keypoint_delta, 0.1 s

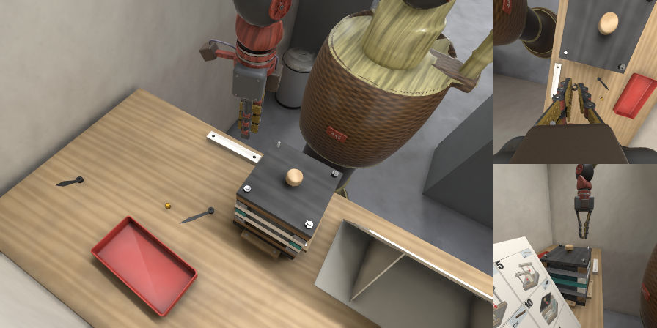R 41 468 400, 1 100 0, -26 1 -97, 12. Base. Camera 695, 7 83 55, 100 -8 0

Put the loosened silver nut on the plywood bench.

R457523502507500491488500511 B500500500
